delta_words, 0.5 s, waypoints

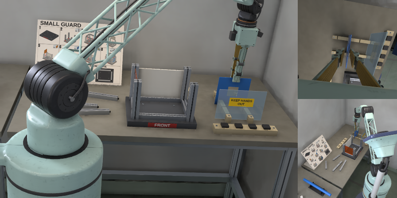R 468 733 1822, 0 100 -1, 9 -1 -100, 24. Base. Camera 888, 4 44 90, 100 -9 0

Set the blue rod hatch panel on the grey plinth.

R left 1 down 34 tipaway 0 B500500500
